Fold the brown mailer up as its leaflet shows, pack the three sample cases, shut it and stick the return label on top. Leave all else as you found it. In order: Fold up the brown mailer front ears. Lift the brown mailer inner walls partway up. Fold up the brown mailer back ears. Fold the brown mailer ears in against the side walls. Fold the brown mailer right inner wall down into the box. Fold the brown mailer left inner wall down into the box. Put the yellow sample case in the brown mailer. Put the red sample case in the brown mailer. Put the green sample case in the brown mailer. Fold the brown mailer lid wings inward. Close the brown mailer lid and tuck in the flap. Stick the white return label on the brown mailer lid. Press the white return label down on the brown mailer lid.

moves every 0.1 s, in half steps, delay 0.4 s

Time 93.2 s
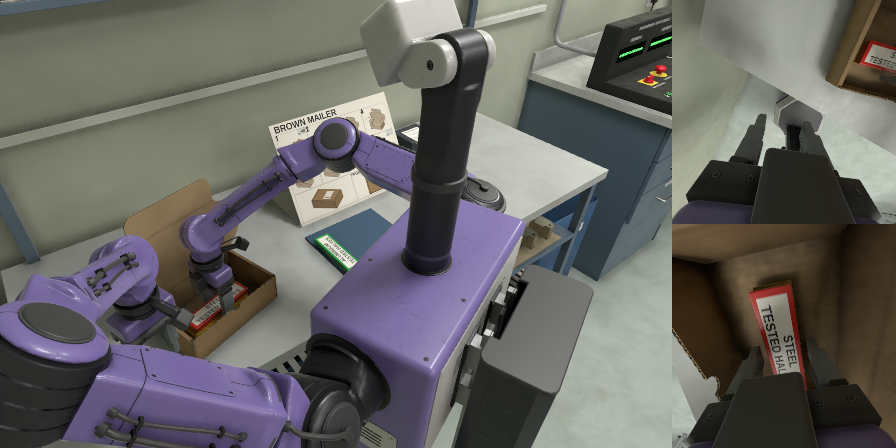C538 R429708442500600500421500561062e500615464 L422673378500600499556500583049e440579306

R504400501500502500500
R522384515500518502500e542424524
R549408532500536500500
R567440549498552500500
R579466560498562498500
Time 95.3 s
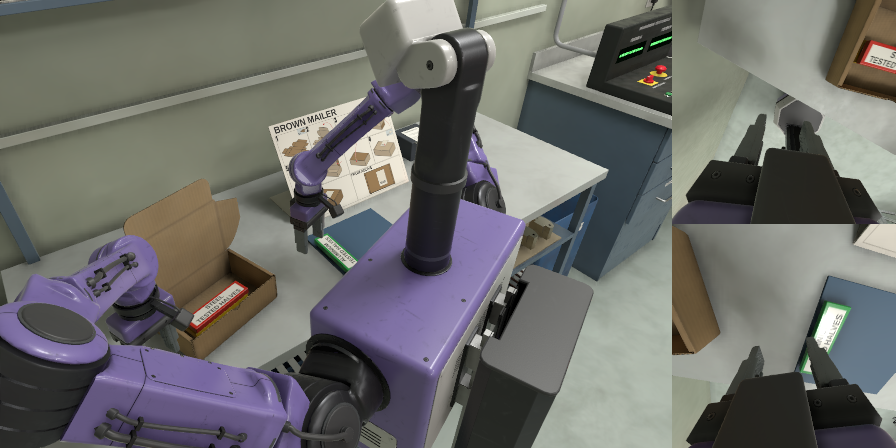C538 R484694482499600500555501583062e547584482 L422673378500600499556500583049e440579306

hold
hold
hold
R505530493502502500500
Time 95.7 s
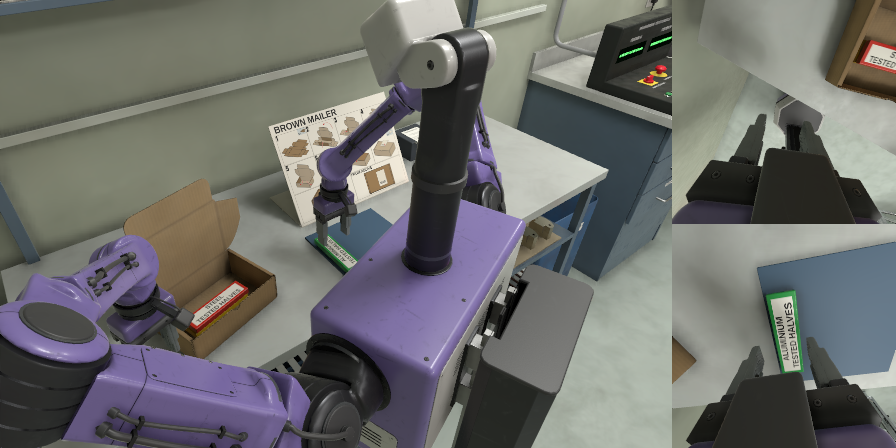C538 R498697492499600499580501560062e556583482 L422673378500600499556500583049e440579306

R511560488500504500500
R511576488
R505566493e462530515
R502542498e477522511
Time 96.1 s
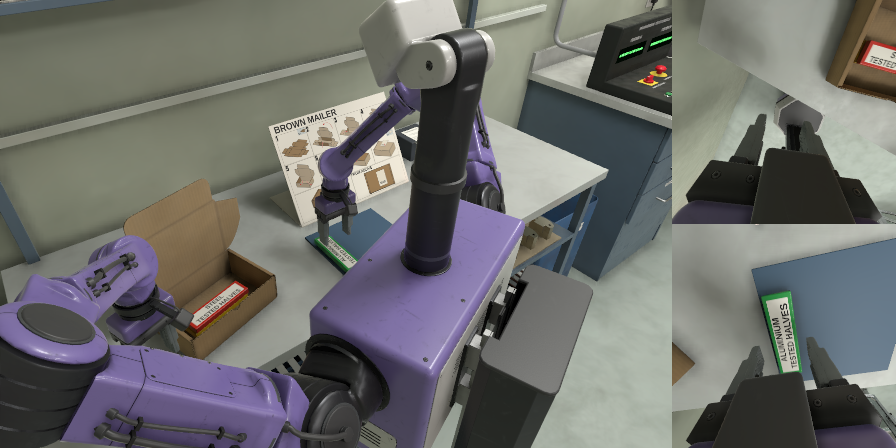C538 R498699492500600500581500559062e555583482 L422673378500600499556500583049e440579306

Re491510505
hold
R500500498
hold
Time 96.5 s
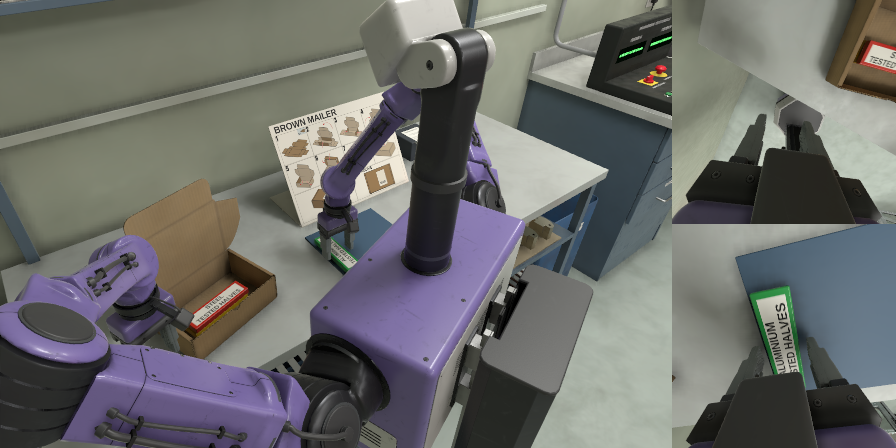C538 R499711491500600499582500558062e548588485 L422673378500600499556500583049e440579306

R500500500500500500460
R500500500500500500460
R500500500500500500460
R500500500500500500490
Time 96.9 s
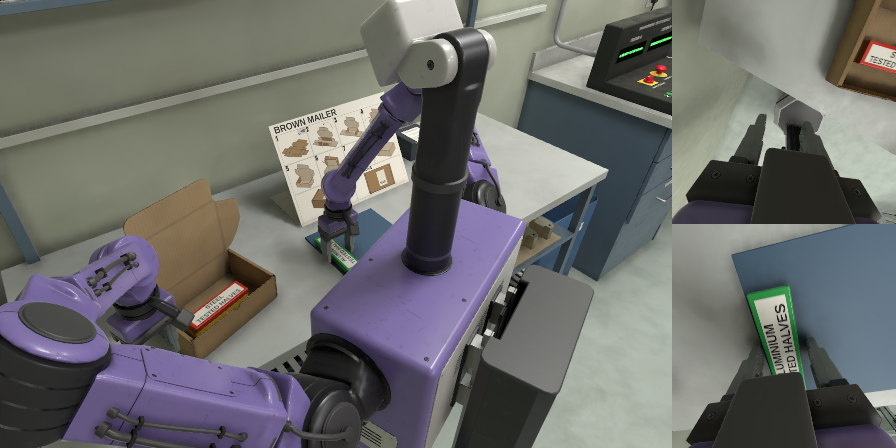C538 R499711491500600500582501558062e548588485 L422673378500600499556500583049e440579306

R500500500500500500490
R500500500500500500490
hold
hold
hold
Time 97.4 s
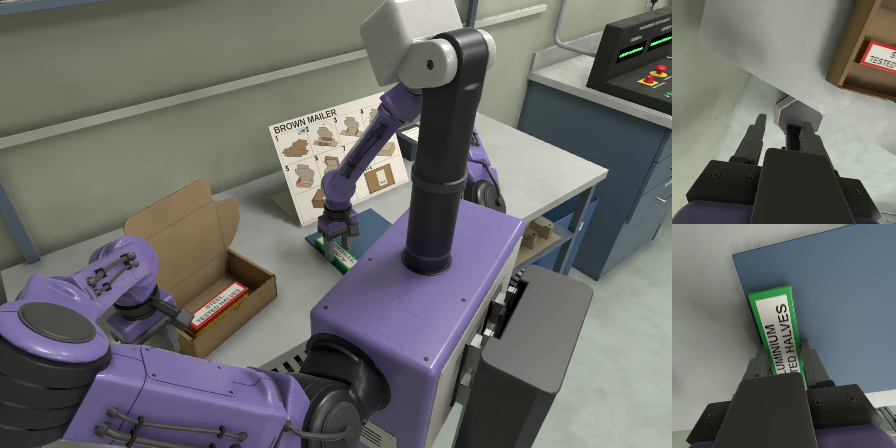C538 R499711491500600500582501558044e548588485 L422673378500600499556500583049e440579306

hold
R500470500
R498440498500498500500e539472487
R484422488502488500500e538468483
R466426472500474500500
R444442457500458500500
R426458450500446500500
R420470445500440500500
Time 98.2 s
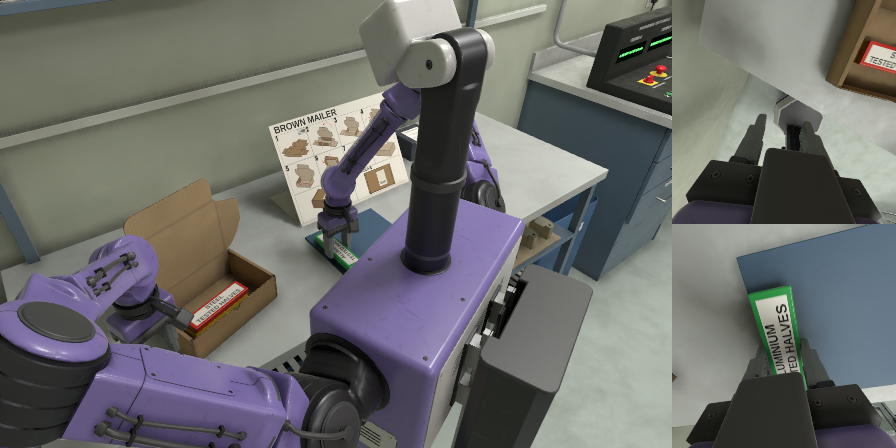C538 R499707491499600500581501558044e551585484 L422673378500600499556500583049e440579306

R417472441500438500500e451510497
R417472441500438500500e451514497
R419474441500438500500e447516495
R419476441500438500500
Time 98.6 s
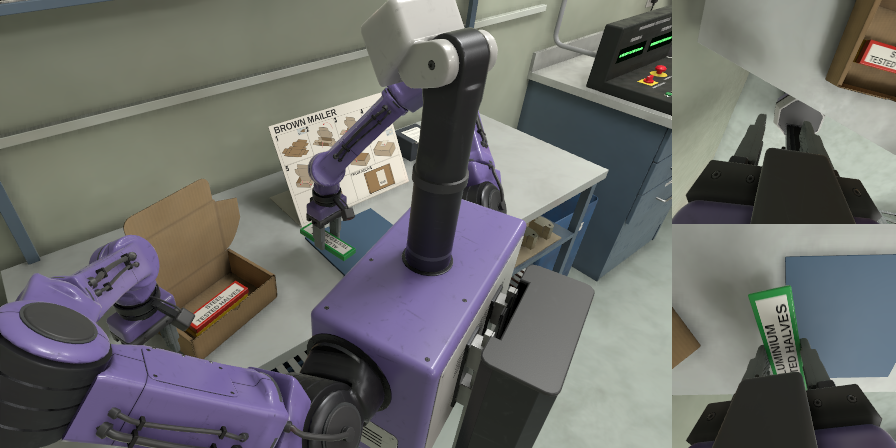C538 R491696485499600500567500575044e551582481 L422673378500600499556500583049e440579306

R419478441500438502500
R419482441500436502500
R421484440498438502500
R421486440498438500500e440528486
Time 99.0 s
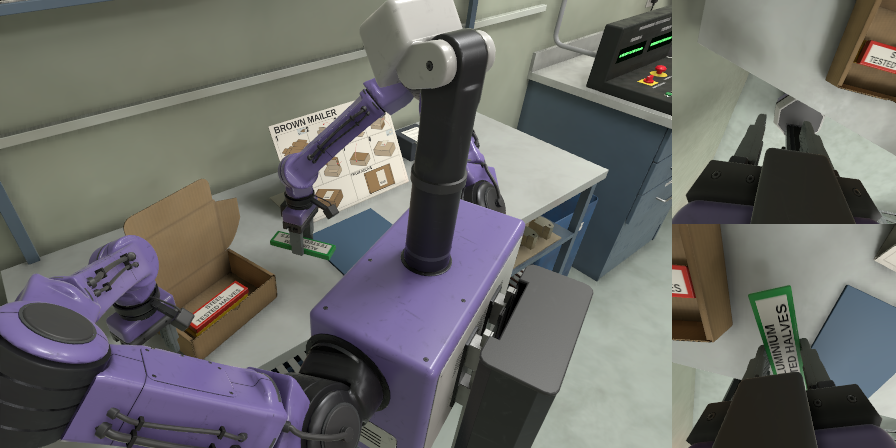C538 R476691474500600500533500594044e542584481 L422673378500600499556500583049e440579306

R421490440500438500500e437534484
R421494440500438502500
R421500442500438502500
R419504443500438502500
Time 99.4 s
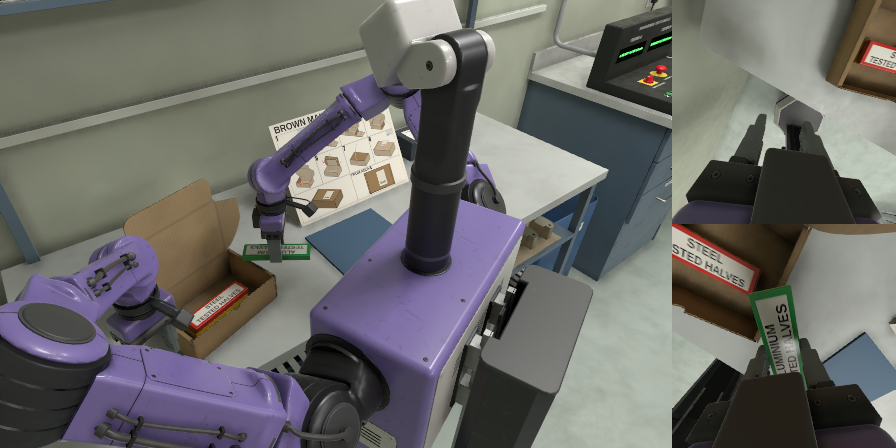C538 R460687462500600500490500599044e528588477 L422673378500600499556500583049e440579306

R420508445500438502500
R418512447500438502500
R421514452500442502500
R445512467500460502500
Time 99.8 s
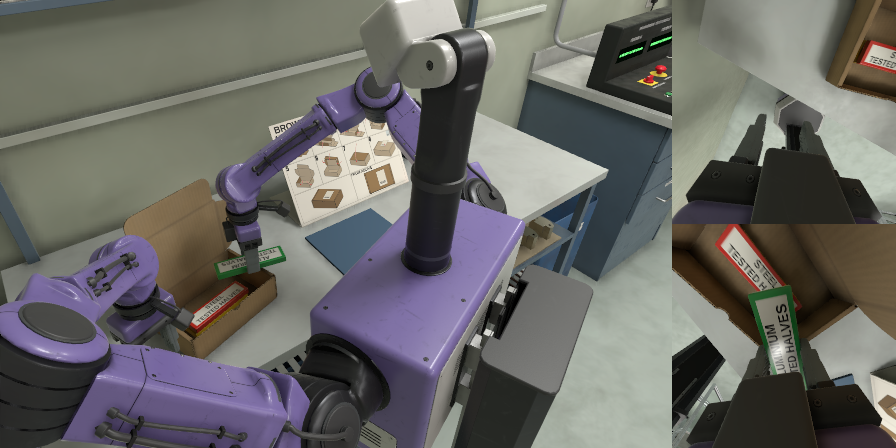C538 R447686453500600500457500590044e519593474 L422673378500600499556500583049e440579306

R474506485500480502500e481526491
R494502499e496512503
hold
hold
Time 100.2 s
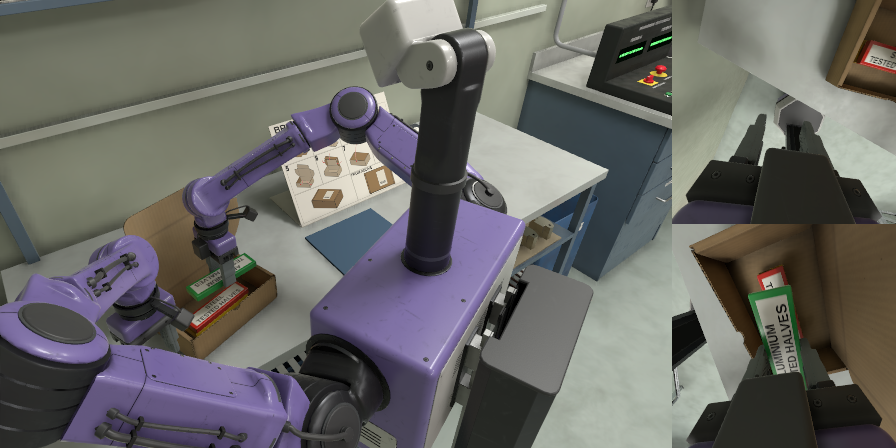C538 R433688443500600500426500568044e507602467 L422673378500600499556500583049e440579306

R500500500
hold
hold
R500498500
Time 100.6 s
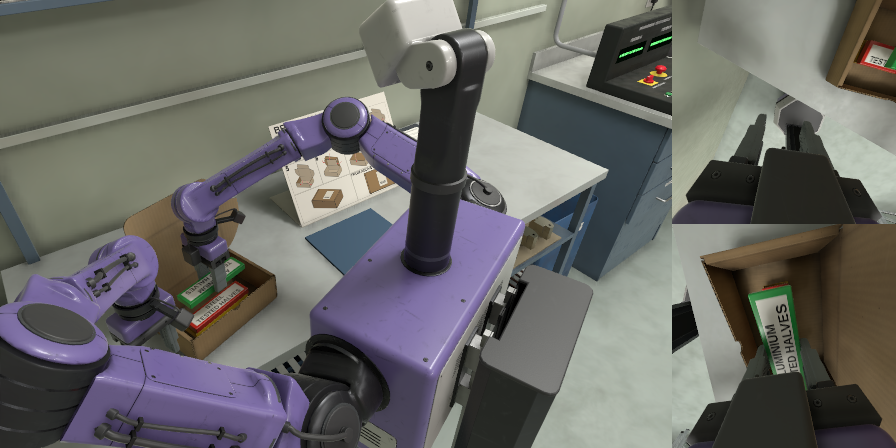C538 R429689442499600500420500561044e505605466 L422673378500600499556500583049e440579306

hold
hold
hold
R497540496
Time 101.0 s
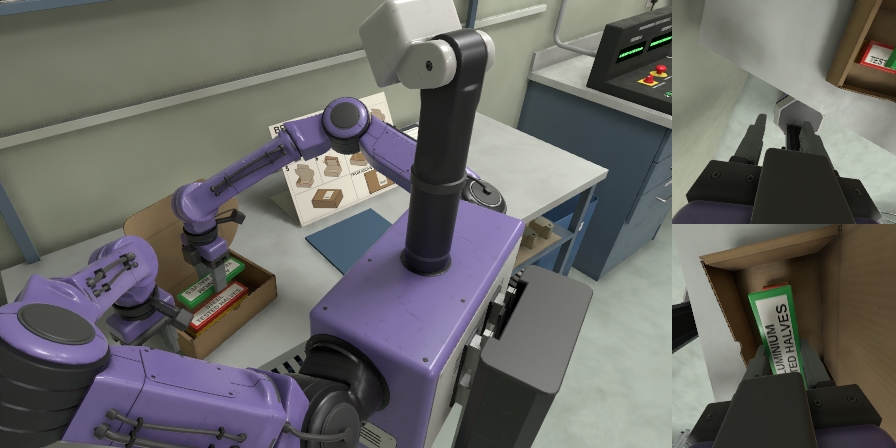C538 R429689441499600500421500561044e505605466 L422673378500600499556500583049e440579306

R495576495
R497590496
R498572498
R500542500
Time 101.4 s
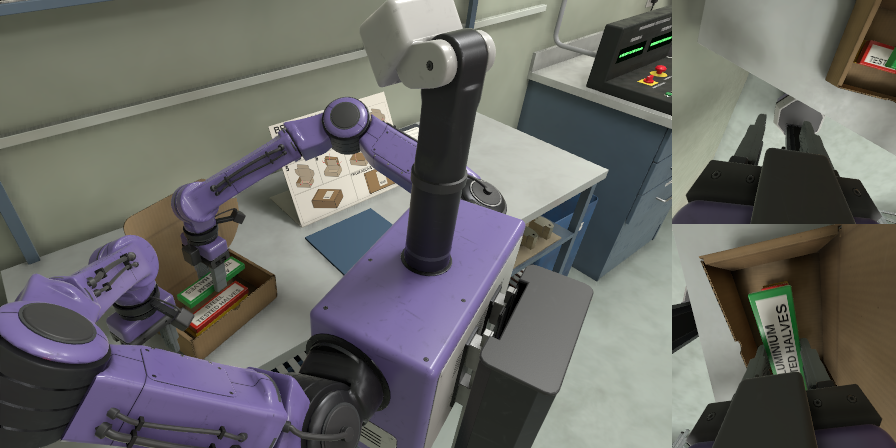C538 R429689442499600500421500561044e505605466 L422673378500600499556500583049e440579306

R500518500500500500518
hold
hold
hold
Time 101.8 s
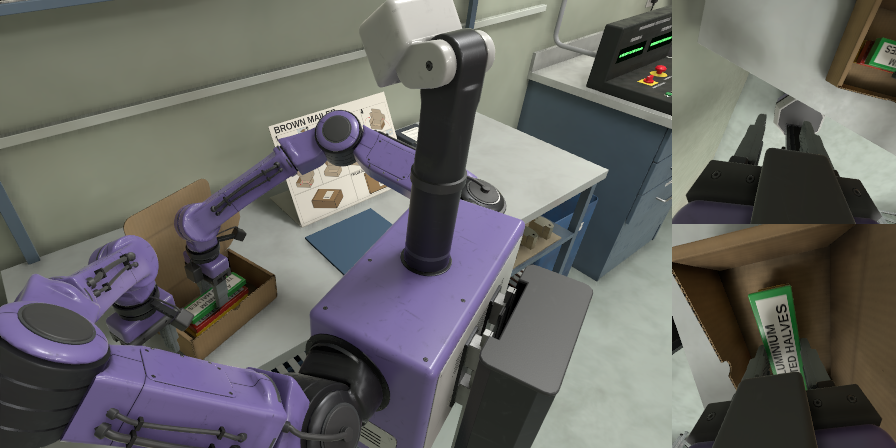C538 R428702441500600500421500561044e501612464 L422673378500600499556500583049e440579306

hold
hold
hold
hold
R502498500
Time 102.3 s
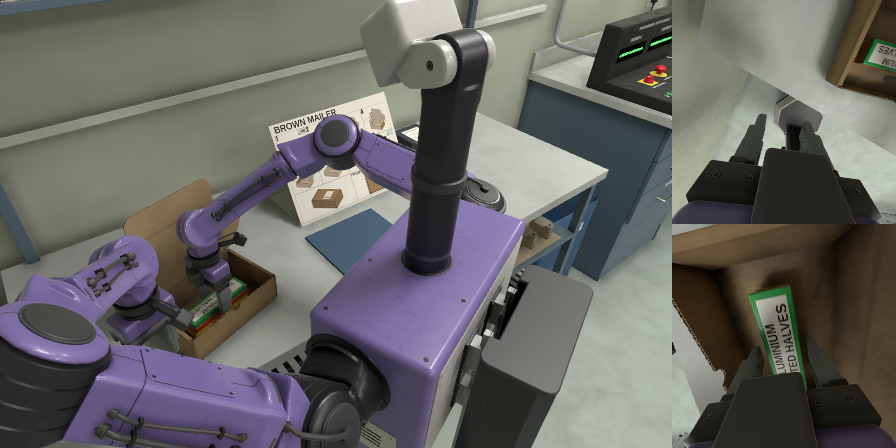C538 R428705441500600500421500561062e501613464 L422673378500600499556500583049e440579306

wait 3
R502458502e511480509 L488490516504522501500
R505418505500500502497e522458515 L474480530506544501500
R513394522498500502500 L465474541508560503500
R524400539496500503500 L466474543508564503500
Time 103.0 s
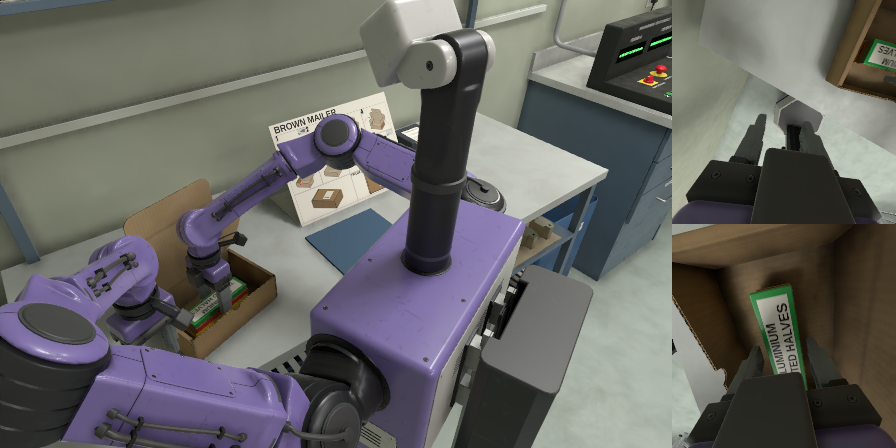C538 R429704441500600500421500561062e501613464 L422673378500600499556500583049e440579306

R534410558493500505500 L466474543510566503500
R542418571491500507497 L466474545510564503500
R547424576491500507500e583472561 L466474545510564503500
R549424578491500505500 L468472543508564503500
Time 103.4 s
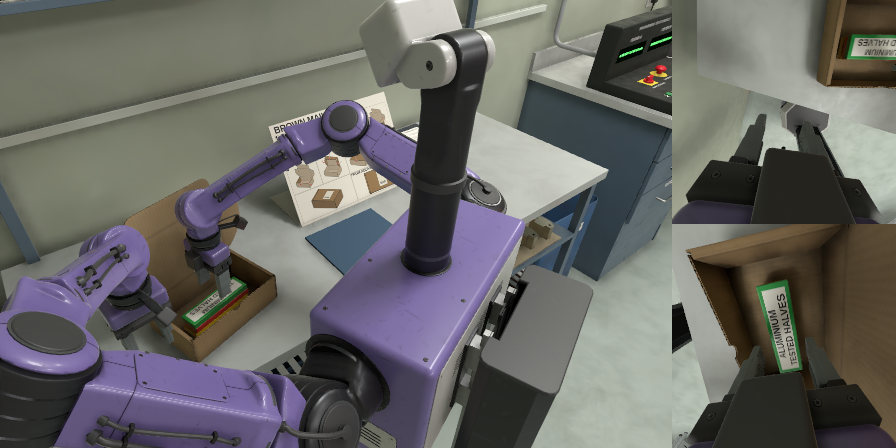C538 R431689444498600499421499561059e507604468 L417669384500600504579498561049e437583306

R549426578491500505500 L468472543510564503500
R547424578491498507496 L466472543510564503500e477528521
R547426578491498507500 L466474543510564503500e475530526
R543428579491500507500 L466474543508564503500e478528529
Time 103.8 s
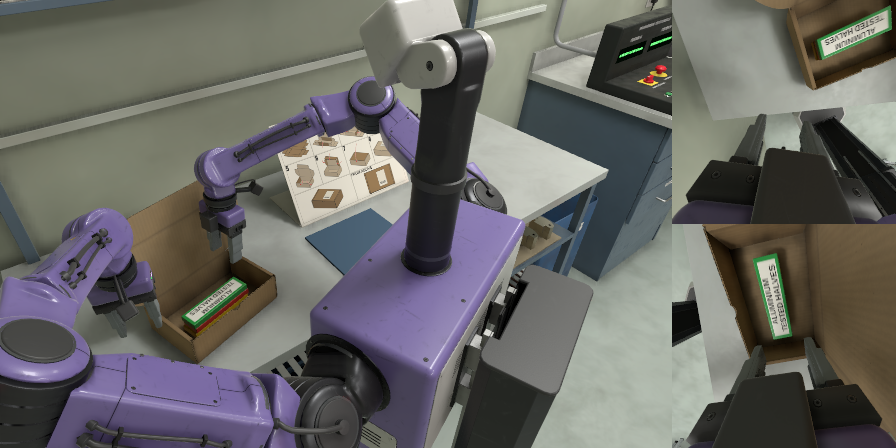C538 R437676455494600495421498561056e517599476 L411665391501600509595496529049e434586308

R528434583491500505500 L466474543508564503500
R501446583493500505500 L466474545510564503500
R460472574494500503500 L455478555510564503500
R429498558496500501497 L445484566510560503500
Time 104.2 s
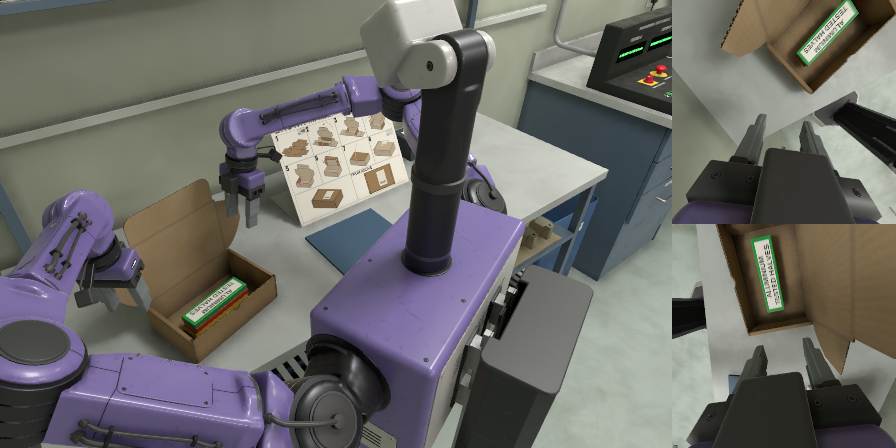C538 R446661471488599488421497561052e536595486 L405659400505599514599497484049e429592313

R438510535 L433498582506542501500
R464508515 L427512587504522501500
R491502505502500502500 L450512563
Re501506504 L480504533
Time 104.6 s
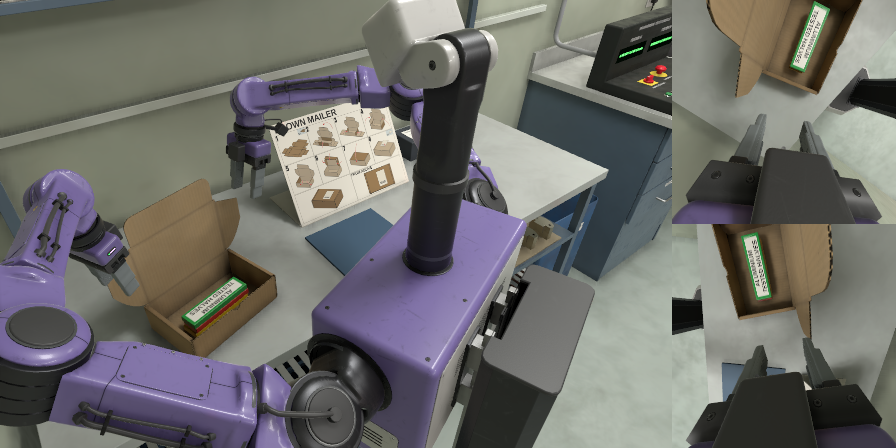C538 R444654483486598484421498561051e537596487 L399655407510598516587500451049e426595320

hold
hold
R497500496
L496502501500500500500
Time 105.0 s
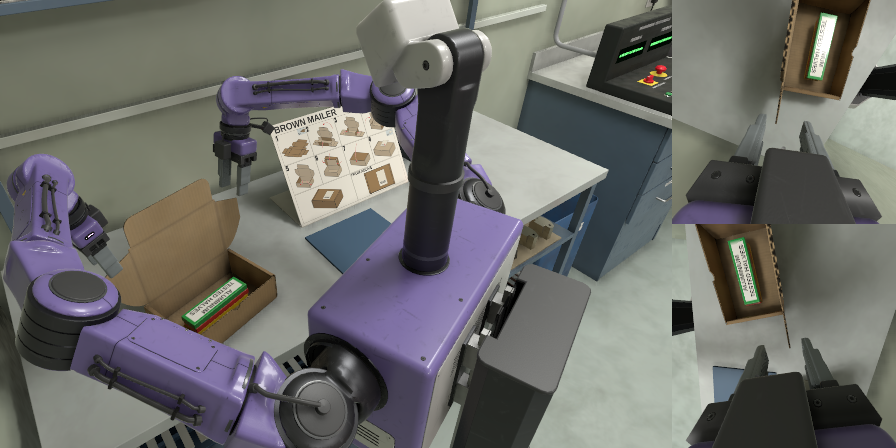C538 R438656487486598484421499561049e529599484 L388657421512598517579500439049e426601339

hold
R500500502
R500500502
hold
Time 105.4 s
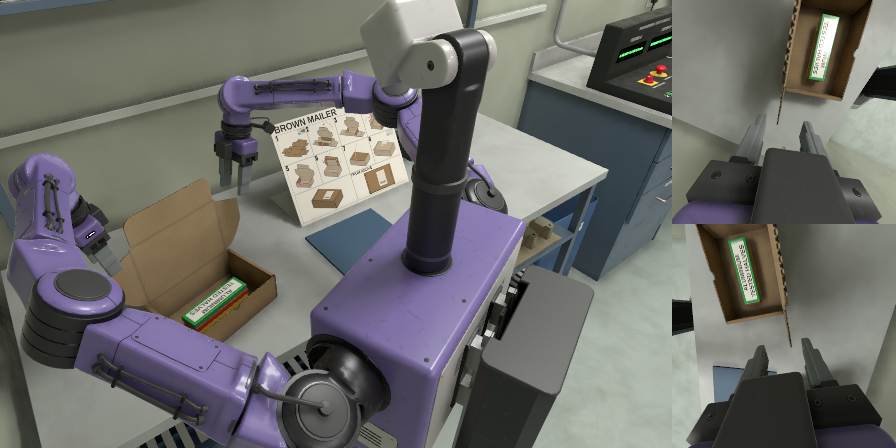C538 R438656486486598485421498561049e529599485 L387656421511598517579501439049e426602340

hold
L500500500
hold
R500500500
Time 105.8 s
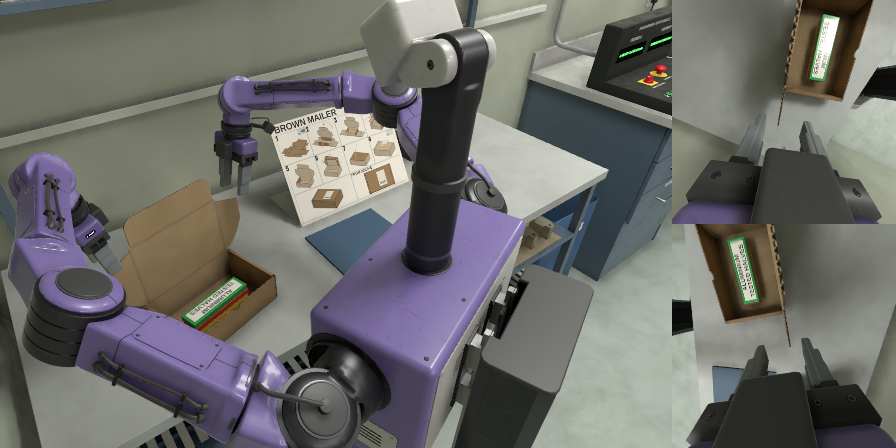C538 R438656486486598485421498561049e529599485 L388656421512598517579501439049e426602340

R497516496 L504514501500500500497
R493542491 L506540503e493518495
R488568488500498500487 L509566509500498500488e490528497
R486580486 L510578511
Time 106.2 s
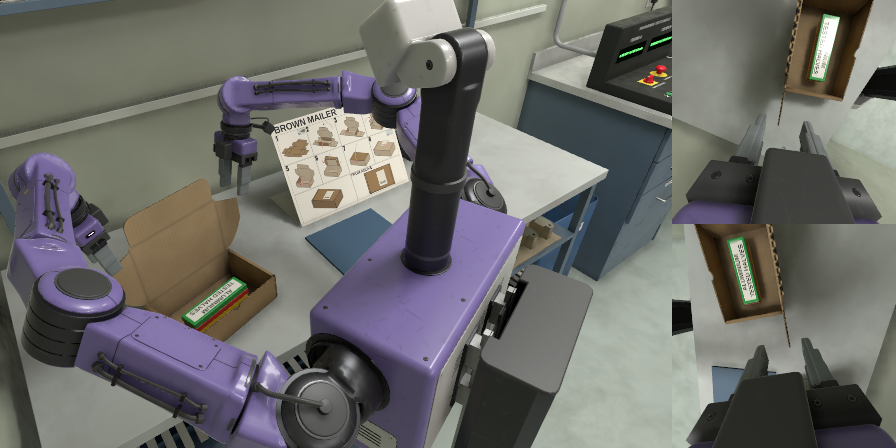C538 R438656486486598485421498561049e529600485 L388656421512598517579501439049e426602340

R488570488 L508566511
L505538505
R500514498
hold
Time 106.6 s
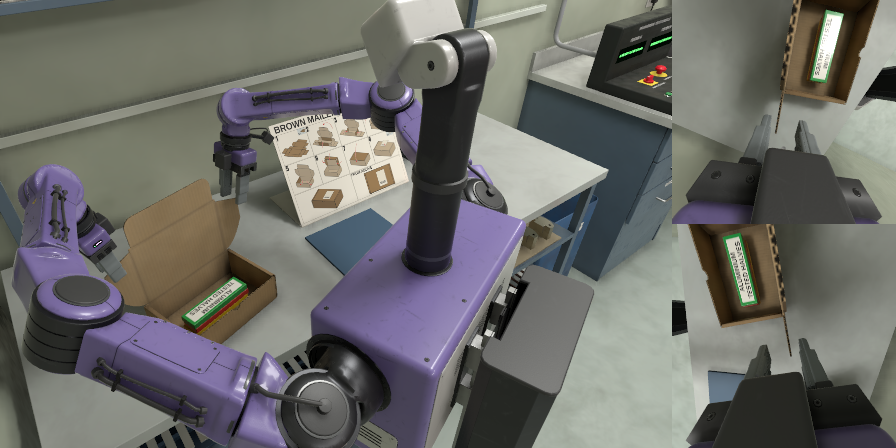C538 R436666485486598484420498560036e527603485 L389666422511598517580501440036e424606340

hold
hold
R500500500500500500464 L500500500500500500464
L500500500
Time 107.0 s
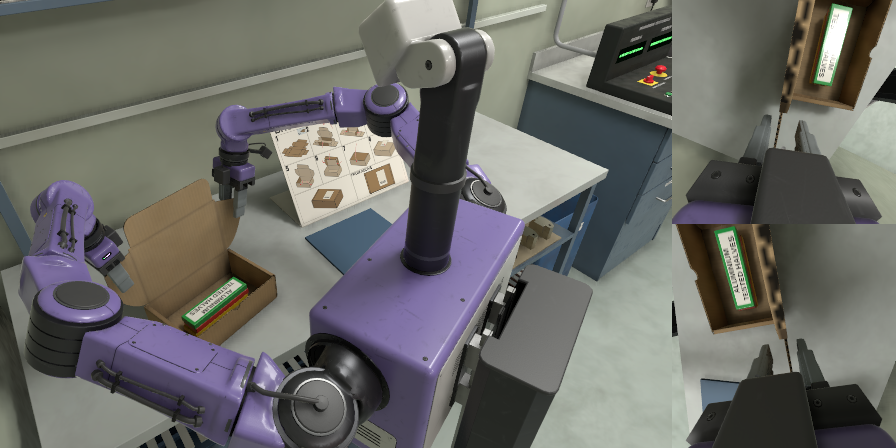C538 R435671484486598484420498560036e526605485 L390671423511598517580501440036e424607341

hold
hold
hold
hold
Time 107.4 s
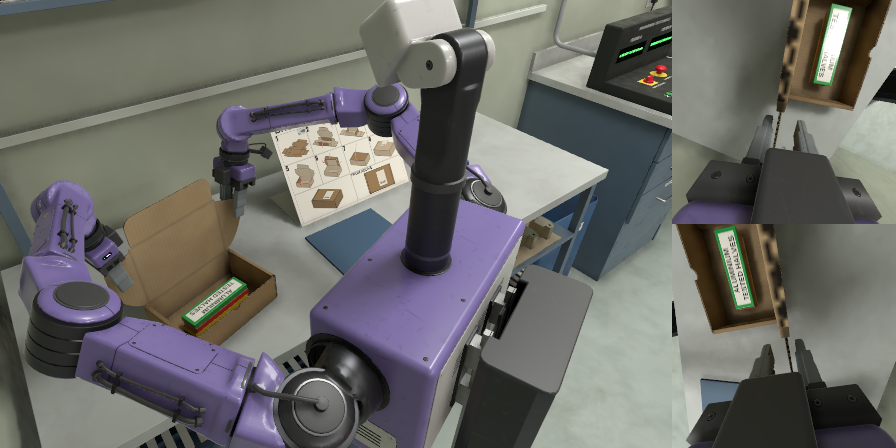C538 R435671484486598484420498560007e526605485 L390671423511598517580501440007e424607340

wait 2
R502498498500510500500 L504500497500492500500
R505498495500524500500 L507500495500478500500
R511500490500536502500 L513500492500466500500
R512500488500542502500 L515500492502460500500
R512500486500544502500 L517500492502456502500
R512500486498544502500e520480501 L517500494502456502500
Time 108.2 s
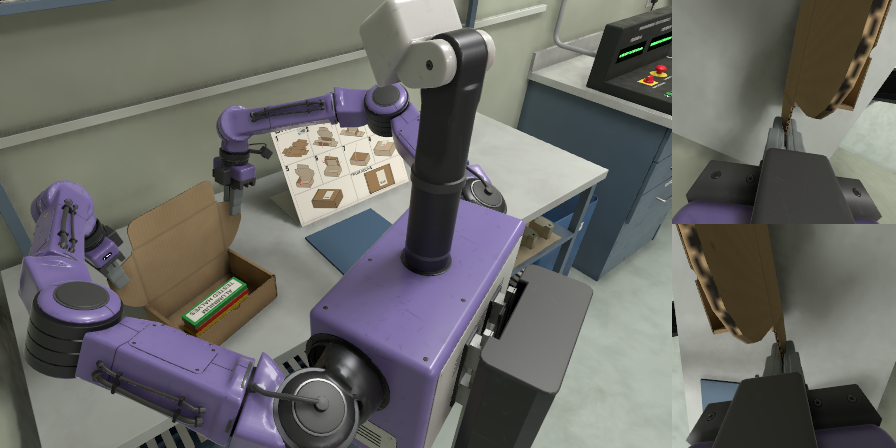C538 R435671484485598485422498563006e527604485 L390671423511598518582501442007e424606339

R512500486500544502500e518480499 L517500494502456502500
R510500484500544502500 L518500496502456502500e507476481
R510500484501544504500 L520500495502456502500e508476483
R510500482501544504500 L520500495504456501500
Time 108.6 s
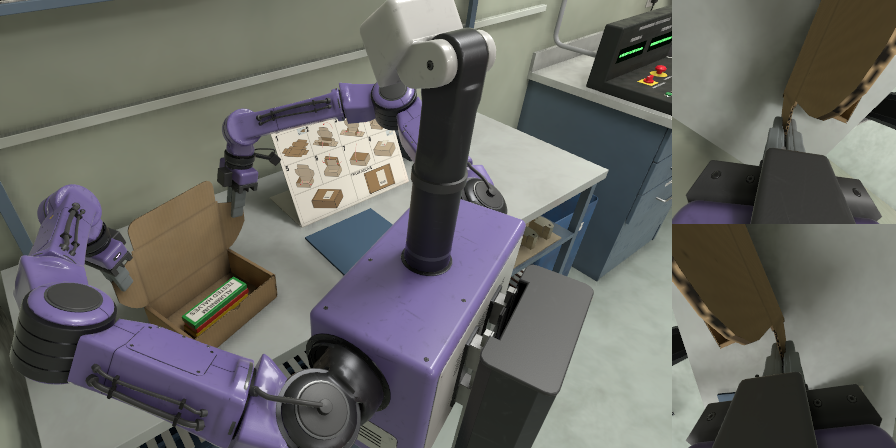C538 R437671482480597490440496580006e531600486 L392671421505598521593503464007e425601334

R510502482501544506500 L522502495504456501500
R509502481501544506500 L522502497505456503500
R509502481501542506500 L522502499506456503500
R507502481501542508500 L520502499506458503500
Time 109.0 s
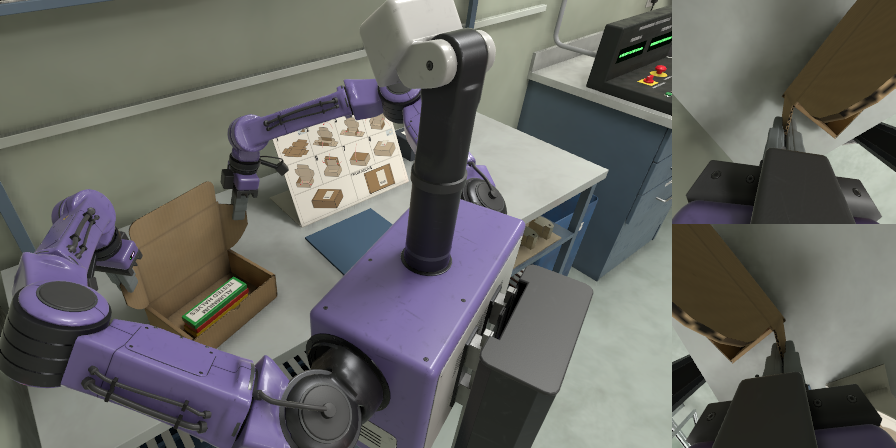C538 R439671479476597496465495593006e534595485 L395671421498597524599505491007e426597331

R507504481501542508500 L520504499506458503500
R505504479501544510500e494464469 L520504499508458503500
R505504479501544510500 L522504501508456503500
R505506479499544510500 L522506501510456503500e531464518
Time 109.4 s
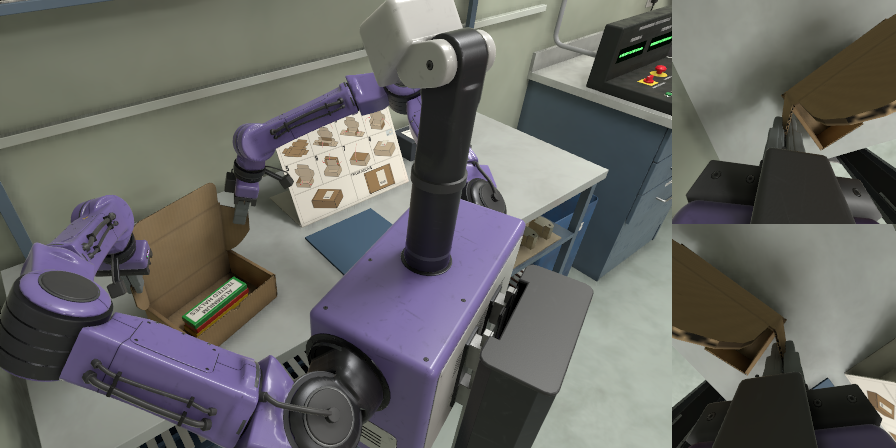C538 R440672476471596503488494599006e535590482 L398671420490596526599506515007e428592330

R505506479500542512500 L522506501511458505500e534462524
R503506479500542514500 L522506501513458504500
R503508479500542514500 L521506503513458504500
R503508479498542514500 L521508503515458504500
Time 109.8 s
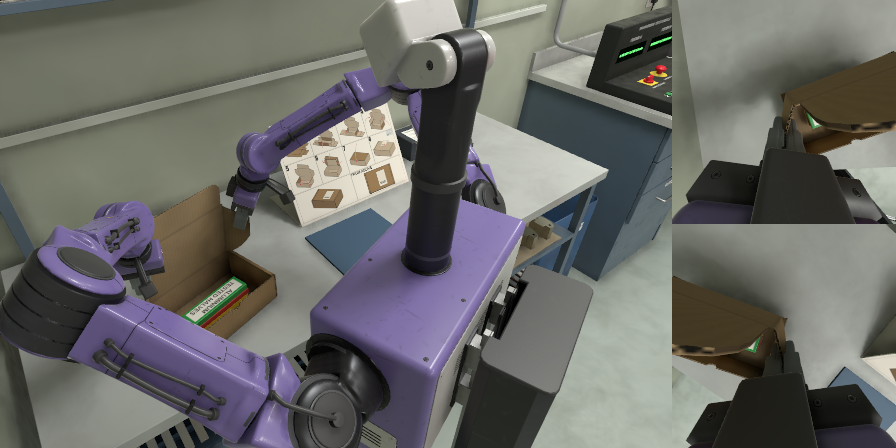C538 R441672472467593513519493598006e533582475 L402672420479594528589507545007e435583333

R503508479498542516500 L521508505517458504500
R501508480499542518500e471470419 L521508505519458503500
R503510481501534520500 L519510503519466507500
R508514483507520521500 L516512500520480513500e603470574
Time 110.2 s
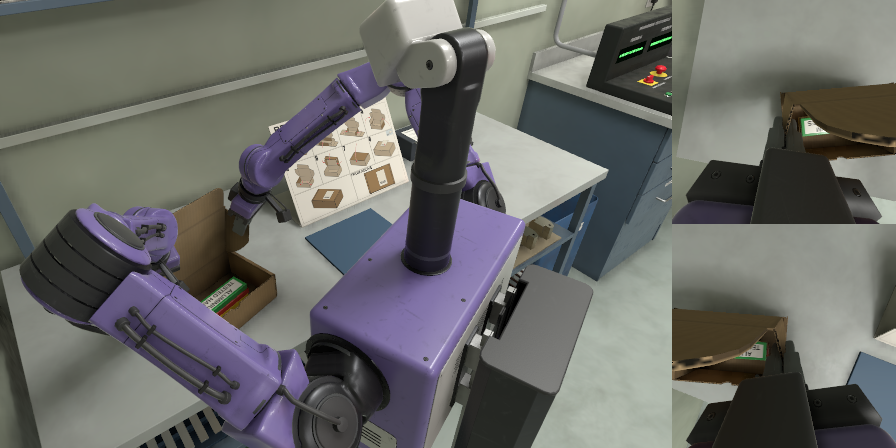C538 R442674469463590523544496589006e529574463 L406673421468591528574505567007e443576339

R512516486513508522500e471480377 L517516494519494520500e641480600
R518518487515502520500e474492397 L519524477511498519500e594492566
R518522487515500518500e480502442 L519524479511500519500e510502511
R517522490515500520500e486510498 L516522488515500518500
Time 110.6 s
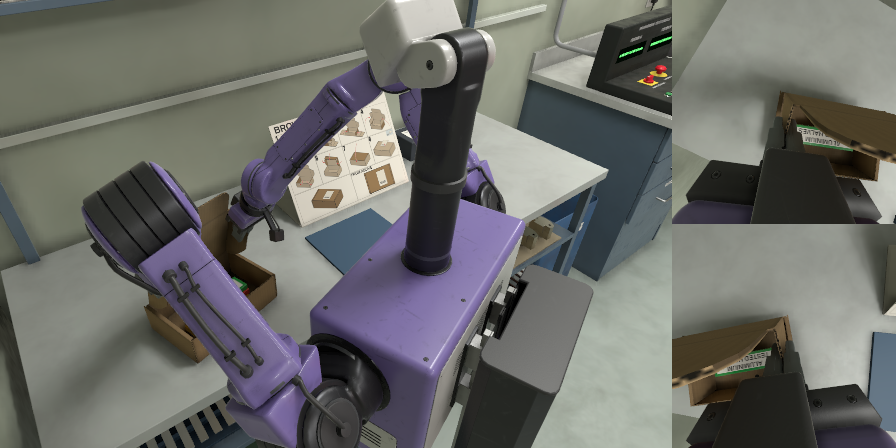C538 R442675466460586531563501578006e525570452 L409675421459586529558499582007e453570347

R511526490517502524500e485520549 L511526492521500519500e399528456
R511530488520500529500e474536576 L511530490524498525500e390548463
R510536486521498533500e468564616 L511534492526498531500e392566479
R510536484521498533500e476610673 L513534492526500531500e398582492
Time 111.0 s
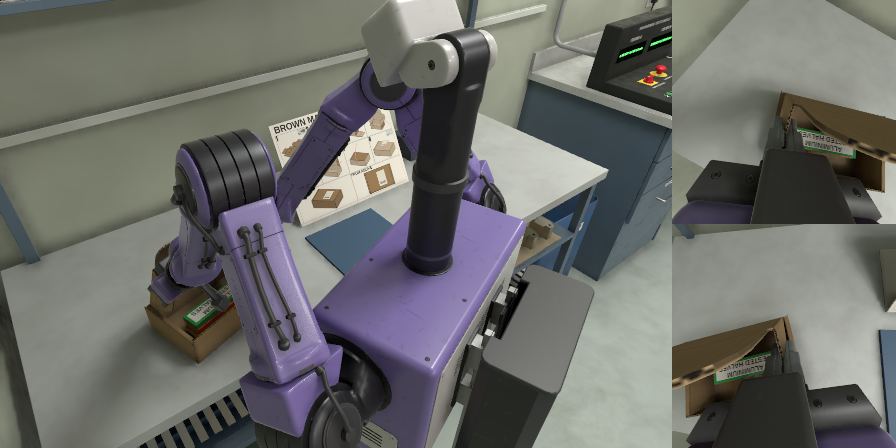C538 R445678463449576541565503576006e520568434 L412678419446576537556499583007e465568356

R510534486521500531500e492654705 L514534496526500529500e393600485
R509532493520500529500e508686691 L512530498524500529500e384624468
R506528499520500526500e519678639 L508526499520500526500e395632458
R504522499517500520500e520644588 L506520497515500522500e422616458
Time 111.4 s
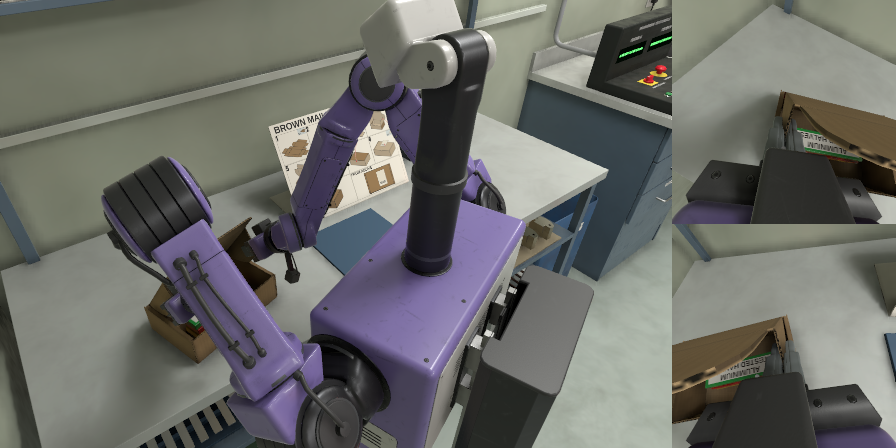C538 R447683462438562549564504576007e516573445 L414683417436563545556497583007e451575352

R504514499512500512500e515596548 L501514496508500515500e456580472
R504508499e509550523 L501506496503500510500e478542485
R504502501504500501500
hold
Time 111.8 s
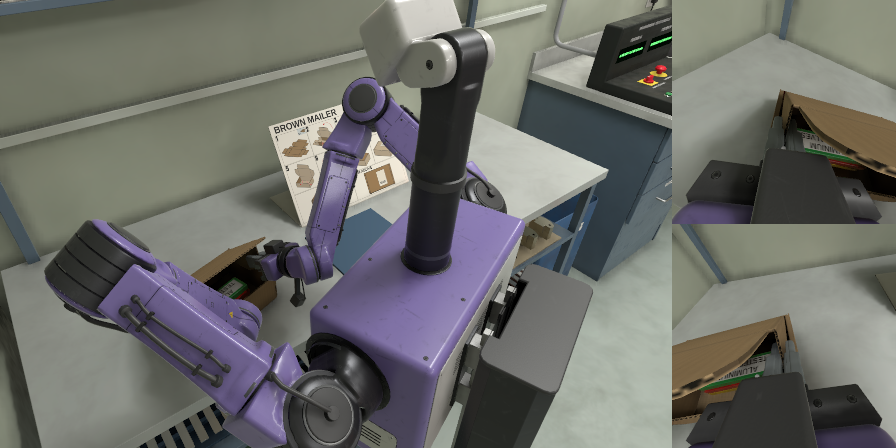C538 R449689460428541556563507577006e517607480 L416689417427542554557493582007e428600346

hold
hold
R500500500500502500517 L498498500500500500517
hold
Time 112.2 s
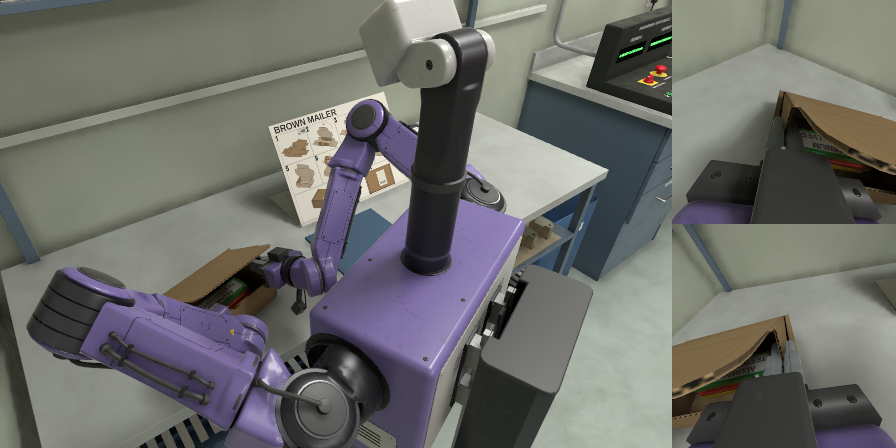C538 R449690460426536557563506578006e518613483 L417690416425536555557494582007e426605344

hold
hold
R506498497 L505498495e497508494
R516492488e509508509 L518492487e489518477
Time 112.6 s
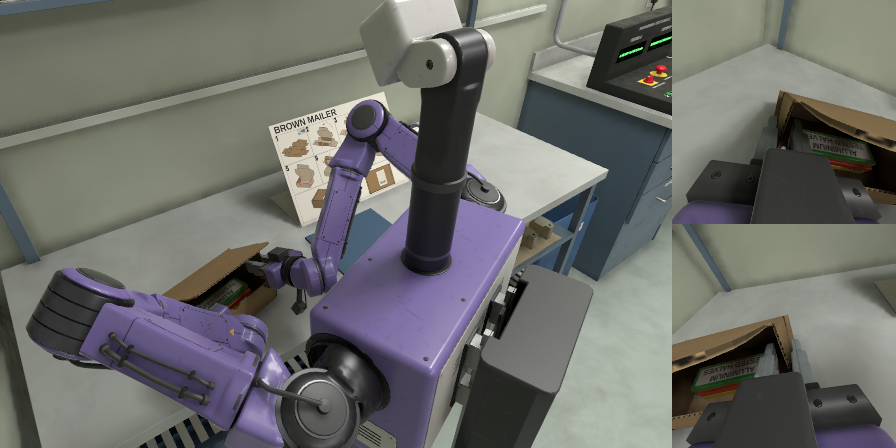C538 R449690460426536557563506577023e518613483 L417690416425537555557494582024e426605344

R529486478e516520516 L531486477e483526462
R540482470e523530521 L540482470e480532454
R543478490497498492500e549516534 L521480461493500495500e482516430
R545476530491496479500e596484549 L483482450482502486500e491484394
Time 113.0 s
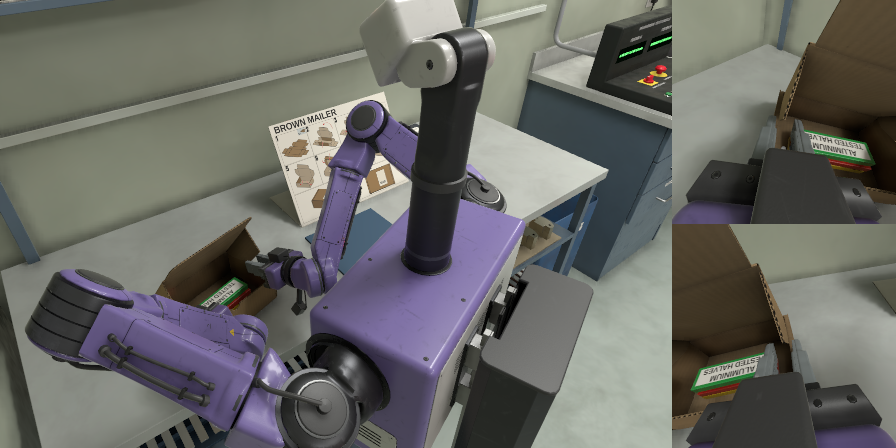C538 R450690459427536558564506577023e519614483 L418690415425536555557494582024e425606342

R541474563485494468503e630448549 L450480444473506478500e511446373
R540472573485490462500 L435482442468508472500
R533468562491486461504 L435484456468512470503
R522464543501480464500 L436488475468516470500
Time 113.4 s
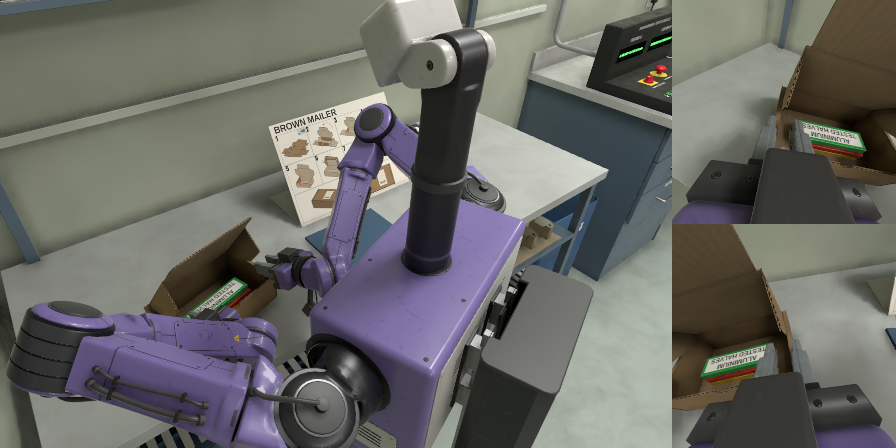C538 R457686458428541556563504577023e527616489 L421686409426541554557496582024e422608330

R512464527509476464506 L435492495470520472500
R502466518514472468500 L433494511470522474500
R500468512518470469505 L436496521470526476506
R499468508520470471500 L441496526473530480500
